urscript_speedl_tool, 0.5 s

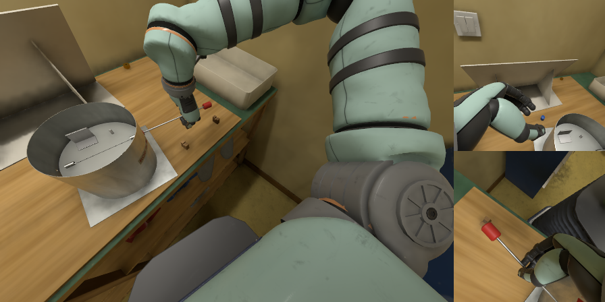R -85 324 307, -40 78 49, 49 63 -61, 1, tips 13 33 104, 18 47 104, 3 47 104. L -387 149 104, 57 66 48, 76 -20 -62, 27, tips 12 -20 105, 17 -59 105, 3 -59 105. Base. Head -32 49. Camera 433, 10 85 51, 99 -11 0

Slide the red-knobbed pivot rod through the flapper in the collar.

speedl(in_tool([-0.018, 0.000, 0.001, 0.00, 0.00, 0.00]), a=5) # right
rq_move(255) # right
set_thumb([0.000, 0.000, 0.000]) # right
set_index([0.000, 0.000, 0.000]) # right
set_middle([0.000, 0.000, 0.000]) # right
speedl(in_tool([0.000, 0.000, 0.000, 0.00, 0.00, 0.00]), a=5) # left
rq_move(172) # left
set_thumb([0.000, 0.000, 0.000]) # left
set_index([0.000, 0.000, 0.000]) # left
set_middle([0.000, 0.000, 0.000]) # left
set_base([0.000, 0.000, 0.000])
set_head([0.00, 0.00])
